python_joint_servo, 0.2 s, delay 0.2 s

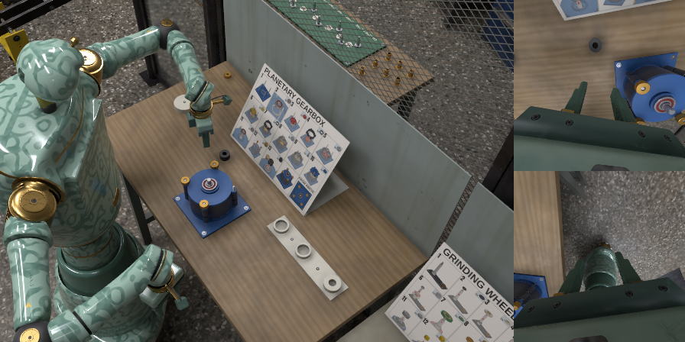R joints 71 76 -68 126 120 -111 -66, 369 -341 174, 1 1 -100, -50 -87 -1, 55. L joints 78 56 -79 124 117 -114 -58, 391 231 152, 0 1 -100, 31 -95 -1, 44. Torso joints 351. Base. Camera 639 -918 1511, -4 60 -80, 100 7 0
right.servo_j([1.243, 1.334, -1.189, 2.198, 2.090, -1.931, -1.148])
right.gripper.move(0.055)
left.servo_j([1.361, 0.971, -1.371, 2.157, 2.039, -1.983, -1.011])
left.gripper.move(0.044)
torso.move(0.351)
base.move(0.000, 0.000, 0.000)

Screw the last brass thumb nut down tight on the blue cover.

right.servo_j([1.244, 1.334, -1.189, 2.198, 2.090, -1.932, -1.147])
left.servo_j([1.332, 1.208, -1.376, 2.106, 1.982, -1.852, -0.632])
